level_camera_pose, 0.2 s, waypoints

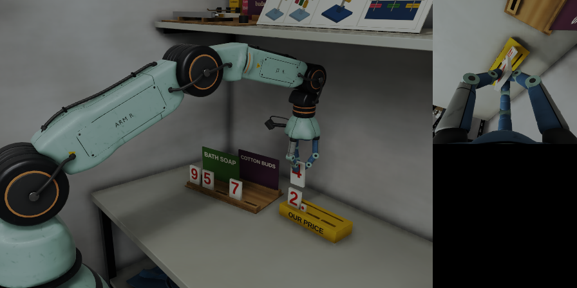R 235 425 993, 0 100 2, 73 -1 69, 3, tips 0 -13 146, 5 5 146, -7 5 145. Base. Camera 1451, 0 34 94, 100 0 0
R559606498500600502573499569003t500500500i500500500m500500500 B500500500

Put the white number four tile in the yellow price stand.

R567607492501600502576498564001t500516491i485486488m512489491
